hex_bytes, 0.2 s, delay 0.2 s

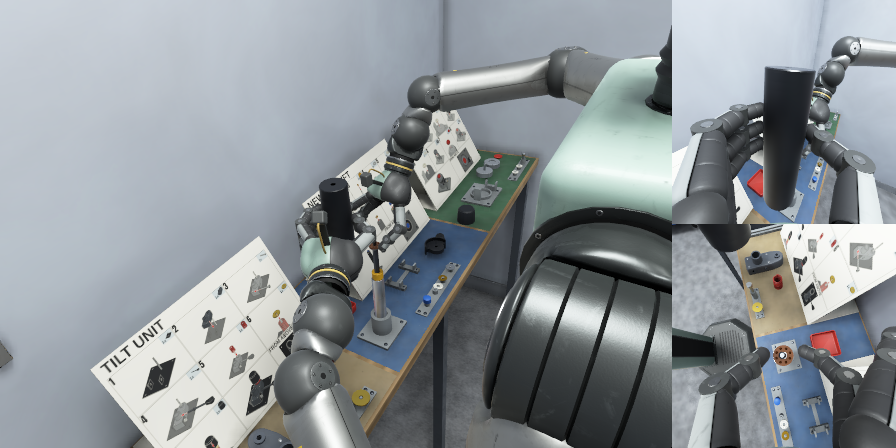R 15 558 782, -40 82 -41, -72 0 70, 32, tips 0 -26 145, 23 102 129, 0 24 147, -23 101 131. L -47 410 637, 7 0 100, 100 0 -7, 42, tips 0 31 144, 23 -28 146, 0 -29 146, -23 -29 146. Base. Camera 828, -6 54 84, 99 12 0

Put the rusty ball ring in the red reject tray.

7F27FF815800800800BF0800800800800800800800800800800800800800800800800800800C80800800800800800800800800800800800800800800800
